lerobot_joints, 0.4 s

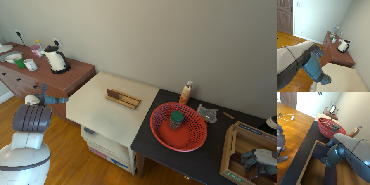R joints 100 122 -132 109 136 -38 -90, 189 -585 841, -1 16 -99, 79 61 9, 0, tips 21 47 153, 30 66 154, 6 68 154. L joints 20 23 -8 131 -9 -85 100, 657 285 1071, 72 -29 -63, -37 -93 0, 91, tips 21 -2 153, 30 -113 155, 5 -113 154. Torso joints 546. Base. Head -14 44. Camera 138 -19 1529, 70 -17 -69, -24 -97 0
{"right_j1.pos": 100.1, "right_j2.pos": 121.9, "right_j3.pos": -131.6, "right_j4.pos": 109.1, "right_j5.pos": 135.9, "right_j6.pos": -38.4, "right_j7.pos": -89.7, "right_grip.pos": 0, "right_thumb_x.pos": 21.1, "right_thumb_y.pos": 46.7, "right_thumb_z.pos": 152.5, "right_index_x.pos": 30.0, "right_index_y.pos": 66.3, "right_index_z.pos": 154.4, "right_middle_x.pos": 6.3, "right_middle_y.pos": 68.3, "right_middle_z.pos": 154.5, "left_j1.pos": 20.3, "left_j2.pos": 23.3, "left_j3.pos": -8.3, "left_j4.pos": 130.6, "left_j5.pos": -9.5, "left_j6.pos": -85.1, "left_j7.pos": 100.1, "left_grip.pos": 76, "left_thumb_x.pos": 20.9, "left_thumb_y.pos": -2.3, "left_thumb_z.pos": 152.8, "left_index_x.pos": 29.9, "left_index_y.pos": -113.1, "left_index_z.pos": 154.6, "left_middle_x.pos": 5.5, "left_middle_y.pos": -113.4, "left_middle_z.pos": 154.4, "t1.pos": 546.0, "forward.pos": 0.0, "left.pos": 0.0, "turn_left.pos": 0.0, "pan.pos": -13.9, "tilt.pos": 44.0}

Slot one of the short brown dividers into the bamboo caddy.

{"right_j1.pos": 100.3, "right_j2.pos": 121.9, "right_j3.pos": -132.1, "right_j4.pos": 109.0, "right_j5.pos": 136.0, "right_j6.pos": -38.3, "right_j7.pos": -90.0, "right_grip.pos": 0, "right_thumb_x.pos": 22.7, "right_thumb_y.pos": 68.6, "right_thumb_z.pos": 144.5, "right_index_x.pos": 28.6, "right_index_y.pos": 50.3, "right_index_z.pos": 147.4, "right_middle_x.pos": 6.5, "right_middle_y.pos": 58.3, "right_middle_z.pos": 149.5, "left_j1.pos": 20.3, "left_j2.pos": 23.3, "left_j3.pos": -8.3, "left_j4.pos": 130.7, "left_j5.pos": -9.5, "left_j6.pos": -85.2, "left_j7.pos": 100.1, "left_grip.pos": 76, "left_thumb_x.pos": 20.7, "left_thumb_y.pos": -2.3, "left_thumb_z.pos": 152.7, "left_index_x.pos": 29.7, "left_index_y.pos": -113.3, "left_index_z.pos": 154.6, "left_middle_x.pos": 5.5, "left_middle_y.pos": -113.2, "left_middle_z.pos": 154.4, "t1.pos": 545.8, "forward.pos": 0.0, "left.pos": 0.0, "turn_left.pos": 0.0, "pan.pos": -13.9, "tilt.pos": 44.0}
